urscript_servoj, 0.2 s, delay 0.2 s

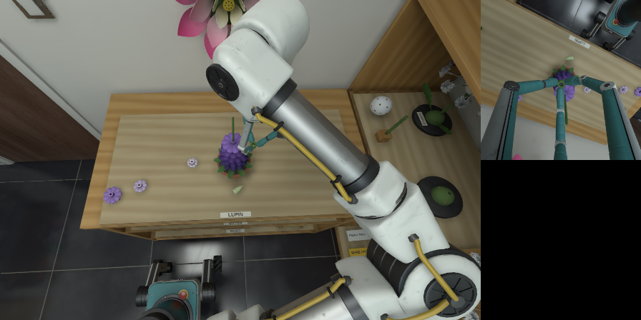R joints 142 65 -101 112 118 -110 -34, 489 -353 1098, 0 0 -100, 10 100 0, 12, tips 0 -13 199, 12 7 199, -9 4 199. Torso joints 243. Base. Camera 230 -296 1587, 40 -4 -91, -5 -100 2
servoj([2.4769, 1.1377, -1.7586, 1.9554, 2.0669, -1.9189, -0.5962])
rq_move(237)
set_thumb([0.000, -0.013, 0.199])
set_index([0.012, 0.007, 0.199])
set_middle([-0.009, 0.004, 0.199])
set_torso([0.243])
set_base([0.000, 0.000, 0.0000])

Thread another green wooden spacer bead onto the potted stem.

servoj([2.5140, 0.9140, -1.6973, 1.8254, 2.1902, -1.9318, -0.6564])
rq_move(255)
set_thumb([0.000, -0.009, 0.198])
set_index([0.008, 0.005, 0.198])
set_middle([-0.006, 0.002, 0.197])
